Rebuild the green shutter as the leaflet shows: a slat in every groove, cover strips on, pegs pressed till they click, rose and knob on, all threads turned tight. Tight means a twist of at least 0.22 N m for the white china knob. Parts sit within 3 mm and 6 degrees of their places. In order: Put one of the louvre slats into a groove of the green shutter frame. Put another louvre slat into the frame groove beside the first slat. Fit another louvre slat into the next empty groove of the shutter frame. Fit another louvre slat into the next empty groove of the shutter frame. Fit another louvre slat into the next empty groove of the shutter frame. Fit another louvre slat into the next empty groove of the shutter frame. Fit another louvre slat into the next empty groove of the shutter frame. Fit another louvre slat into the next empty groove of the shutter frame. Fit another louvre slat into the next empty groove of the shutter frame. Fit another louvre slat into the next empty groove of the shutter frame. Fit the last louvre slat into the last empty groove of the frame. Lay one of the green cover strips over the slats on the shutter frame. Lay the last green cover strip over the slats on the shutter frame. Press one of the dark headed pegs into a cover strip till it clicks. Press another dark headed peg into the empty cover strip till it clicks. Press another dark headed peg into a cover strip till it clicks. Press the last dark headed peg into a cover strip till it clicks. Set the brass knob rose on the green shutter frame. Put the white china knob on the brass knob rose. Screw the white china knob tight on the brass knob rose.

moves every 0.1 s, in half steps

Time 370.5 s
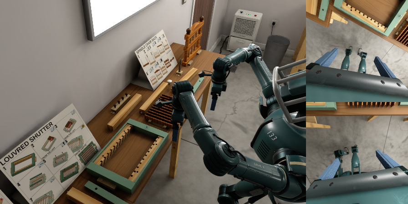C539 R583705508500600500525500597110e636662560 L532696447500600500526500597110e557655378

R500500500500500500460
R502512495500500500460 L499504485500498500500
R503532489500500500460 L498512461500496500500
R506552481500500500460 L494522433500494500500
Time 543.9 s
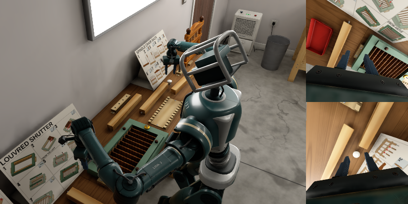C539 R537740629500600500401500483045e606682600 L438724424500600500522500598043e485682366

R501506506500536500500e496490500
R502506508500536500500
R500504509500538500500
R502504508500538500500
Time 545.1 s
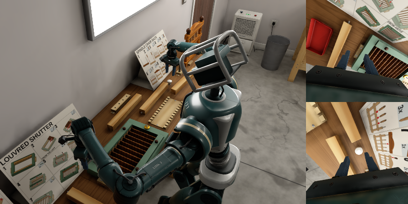C539 R538743634500600500423500564045e604682600 L438724424500600500522500598043e485682366

R502506508500538500500
R502506508500538500500
R502506508500536500500
R500506509500534500500
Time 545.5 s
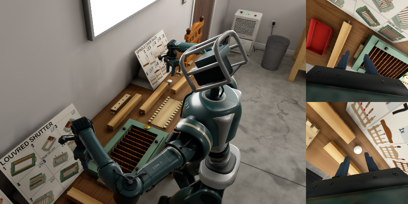C539 R538745636500600500447500585045e603682600 L438724424500600500522500598043e485682366

R501508506500532500500
R500516504500526500500
R502524504500516500500
R501518502500508500500
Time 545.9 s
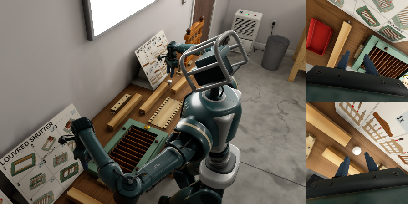C539 R538749637500600500462500592045e603683600 L438724424500600500522500598043e485682366

hold
hold
hold
R500522500
R501544497
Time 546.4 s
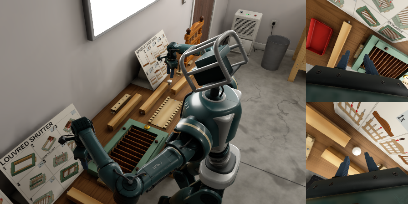C539 R538751637500600500462500593045e602684600 L438724424500600500522500598043e485682366

R501550497e494506501
R500544500e494504501
R498540501e491504500
R500538500
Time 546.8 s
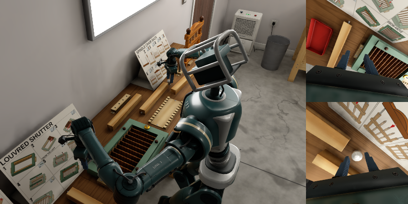C539 R538761636500600500462500593045e600685601 L438724424499600500522500598043e485682366

R500522500
hold
hold
R500500500500500500460
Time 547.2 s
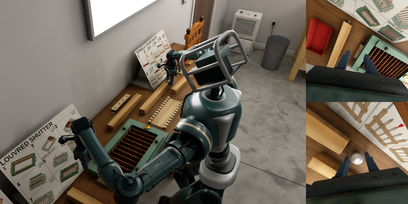C539 R538764636500600500462500593045e600686601 L438724424500600500522500598043e485682366

R500500500500500500460
R500500500500500500461
hold
hold
hold
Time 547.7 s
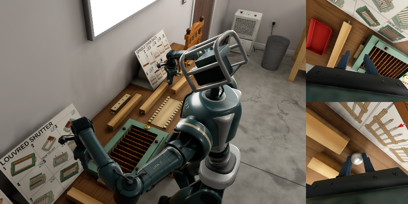C539 R538764636500600500462500593032e600686601 L438724424500600500522500598043e485682366

R500474500
R500444500
R498418496500498500500
R496408488500494500500
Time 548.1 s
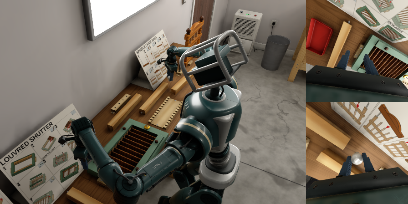C539 R538753636500600500462500592032e602684600 L438724424500600500522500598043e485682366

R489422465500482500500
R480454440500470500500
R474478428500464500500
R474494424497464499500
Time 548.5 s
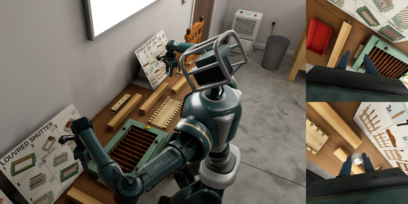C539 R534741625500600501444499583032e605682600 L438724424500600500522500598043e485682366

R474500424497462499500e496492500
R474502424500462500500e489490501
R472500424500462500500
R474500424498462501500
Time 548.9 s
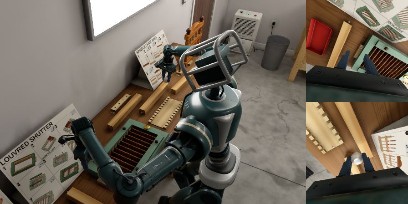C539 R529741608500600501423500564032e603680600 L438724424500600500522500598043e485682366

R474500424498462501500
R474500424500462500500
R474500424500464500500
R475500425498464501500e462484500
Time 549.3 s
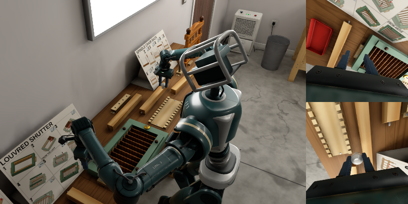C539 R524741591500600500408500540032e597679600 L438724424500600500522500598043e485682366

R474500424498462501500
R475500425500462500500
R474500424500462500500
R474500424500462500500
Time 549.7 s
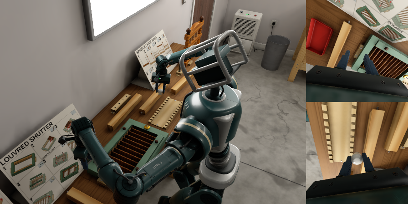C539 R518741575500600500401500511032e588676600 L438724424500600500522500598043e485682366

R475500425500464500500
R474500424497464499500
R474500424497462499500e439484487
R473500426500462500500
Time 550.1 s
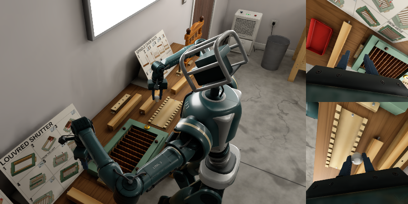C539 R513741558501600499401500483032e575673598 L438724424500600500522500598043e485682366

R473500426501464502500
R475500425498464501500
R475500425498462501500
R474498424500462500500
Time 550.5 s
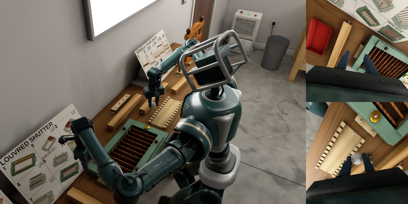C539 R507741541500600500410500456032e560671592 L438724424500600500522500598043e485682366

R474498424500464500500
R474500424500464500500e437490461
R475502430498464501500
R476502433498466501500
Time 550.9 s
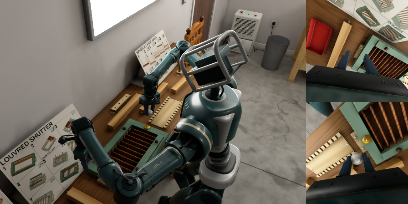C539 R502741525500600500426500432032e546670583 L438724424500600500522500598043e485682366

R483510450500476500500
R490516467500476500500
R494512485498448501500
R498504496498414501500
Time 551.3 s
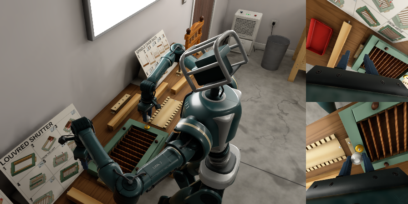C539 R499744517501600500448500415032e539673578 L438724424500600500522500598043e485682366

R501500502501398502500
R501500502501396502500
R500500500500394500500e502502504
R500500500498394501500
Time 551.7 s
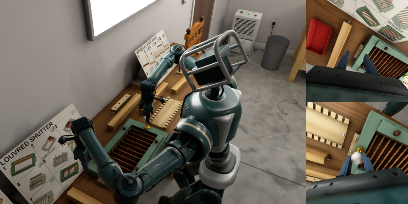C539 R499744517501600500523500403032e539675578 L438724424500600500522500598043e485682366

R500500500498394501500
R500500500501394502500
R500500500501394502500
R500500500500394500500
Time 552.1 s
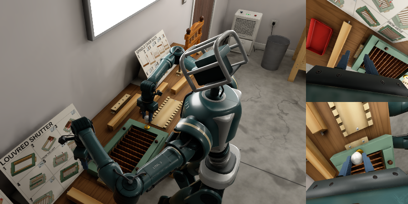C539 R499744517500600500586500448032e539677579 L438724424500600500522500598043e485682366

R500498500500392500500e501502502
R500500500500400500500
R500500500500438500500
hold
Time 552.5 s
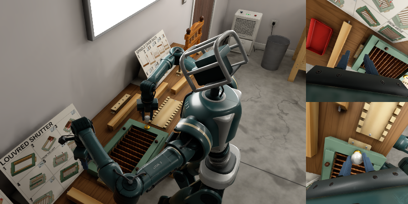C539 R499744517501600500599499513032e539678579 L438724424500600500522500598043e485682366

hold
R500500500500500500500
hold
R501502497
R501508488
R501514479503500501500
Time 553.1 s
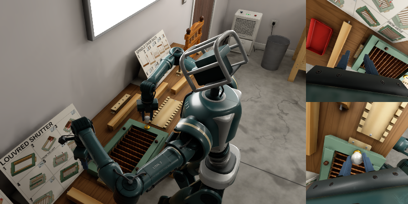C539 R499745516501600500599499514032e538678578 L438724424500600500522500598043e485682366

R500516482
R500514491
R499514498
R500514500
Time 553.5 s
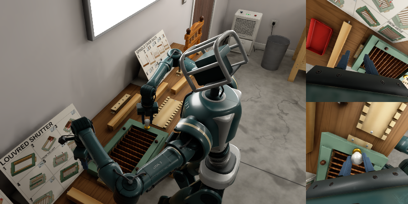C539 R499748514500600501599500514032e536680577 L438724424500600500522500598043e485682366

R500514500
R500512500
R500508500
hold
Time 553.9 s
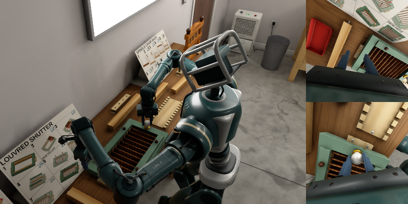C539 R499750514500600501599500514032e536681576 L438724424500600500522500598043e485682366

hold
R500504500500542500500
R500504500500584500500
R500504500500600500500
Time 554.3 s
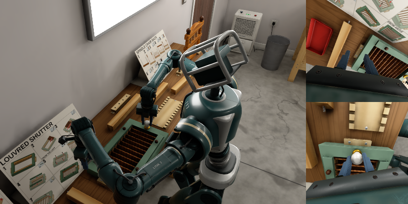C539 R499750514500600501597500475032e536681576 L438724424500600500522500598043e485682366

R500504500501602502500e499494498
R500504500501602502500
R500504500501602502500
R500504500501602502500
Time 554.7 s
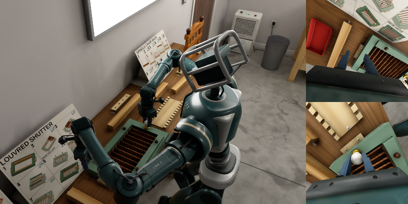C539 R499750514501600501553500415032e536680576 L438724424500600500522500598043e485682366

R500504500501602502500e499494498
R500504500501602502500
R500504500501602502500
R500504500502602499500
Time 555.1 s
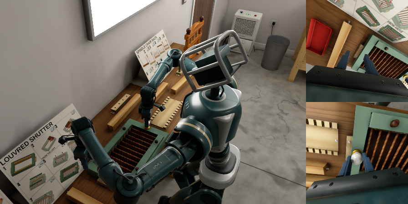C539 R499750514500600501480501402032e536679576 L438724424500600500522500598043e485682366

R500504500502602499500
R500504500500602500500e498492496
R500504500500602500500
R500504500502602499500
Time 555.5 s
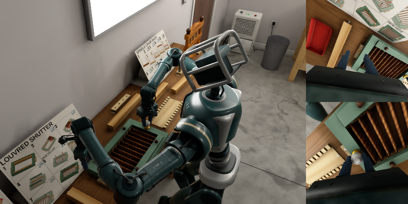C539 R499750514500600501418500443032e536678576 L438724424500600500522500598043e485682366

R500504500500602500500
R500504500500602500500
R500504500500594500500
R500504500500562500500
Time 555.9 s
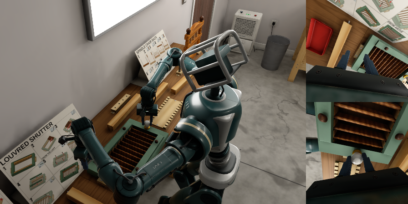C539 R499750514500600501400500509032e536678576 L438724424500600500522500598043e485682366

hold
hold
hold
R500504500500502500510
hold
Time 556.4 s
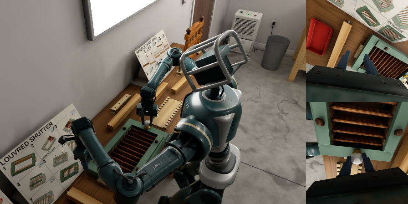C539 R499750514500600501401500514033e536678576 L438724424500600500522500598043e485682366

hold
hold
R502500499500476500500
R500500500500432500500
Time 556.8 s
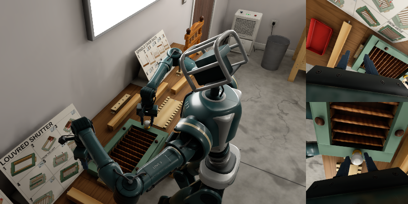C539 R499751514500600501400500507042e536678576 L438724424500600500522500598043e485682366

R500500500500402500500e498498496
R500500500500394500500
R500498500500394500500
R500500500502392499500
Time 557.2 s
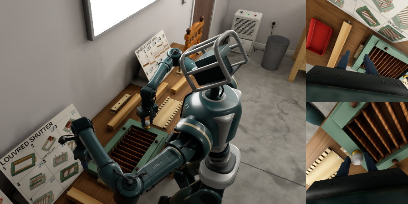C539 R499751514500600501417501444042e536678576 L438724424500600500522500598043e485682366

R500500500502394499500
R500500500500394500500
R500500500499392498500
R500500500499392498500e500500500
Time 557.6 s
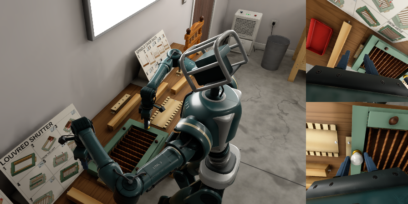C539 R499751514500600501482501402042e536680576 L438724424500600500522500598043e485682366

R500500500500394500500
R500500500500394500500
R500500500500392500500
R498500501500392500500
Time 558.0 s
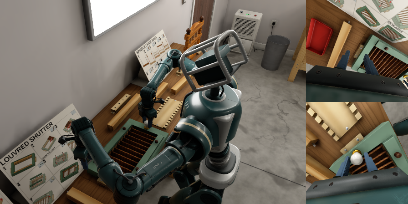C539 R499751513500600501566501425042e536680576 L438724424500600500522500598043e485682366

R500500500500392500500
R500500500499394498500
R500500500499396498500e499500498
R500500500500396500500
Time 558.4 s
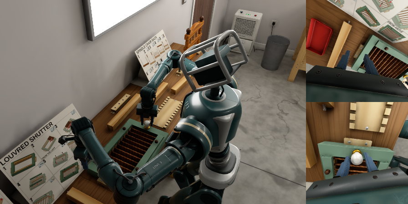C539 R499751514500600501600500496042e536681576 L438724424500600500522500598043e485682366

R500500500500392500500
R501500502500392500500
R501500502500394500500
R500500500502392499500e500494500
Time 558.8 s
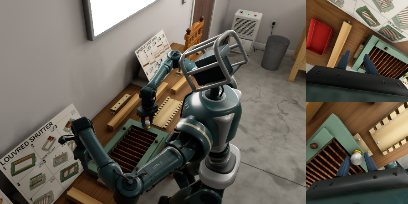C539 R499751514500600501572500569042e536682577 L438724424500600500522500598043e485682366

R499500498502394499500
R499500498499394498500
R500500500499392498500
R501500502500394500500
